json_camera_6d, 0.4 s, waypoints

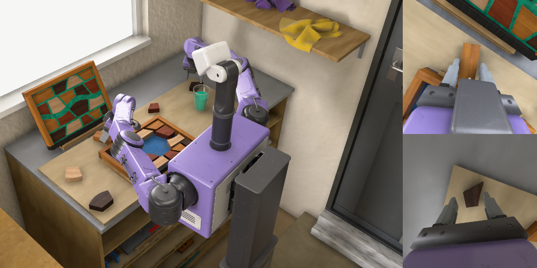R -34 -265 2415, -1 59 81, 98 18 -12, 60. L -394 5 2121, -46 57 68, 34 -60 72, 48. Base. Camera 1457, 5 -75 -65
{"right": {"position": [-0.034, -0.265, 2.415], "rotation": [0.215, -0.785, 0.581, 0.977, 0.179, -0.120], "gripper": 0.060}, "left": {"position": [-0.394, 0.005, 2.121], "rotation": [-0.819, -0.569, -0.081, 0.343, -0.597, 0.725], "gripper": 0.048}, "base": [0.000, 0.000, 0.000]}

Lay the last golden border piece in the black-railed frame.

{"right": {"position": [-0.034, -0.265, 2.415], "rotation": [0.215, -0.785, 0.581, 0.977, 0.179, -0.120], "gripper": 0.060}, "left": {"position": [-0.395, 0.009, 2.125], "rotation": [-0.823, -0.563, -0.079, 0.343, -0.602, 0.721], "gripper": 0.045}, "base": [0.000, 0.000, 0.000]}
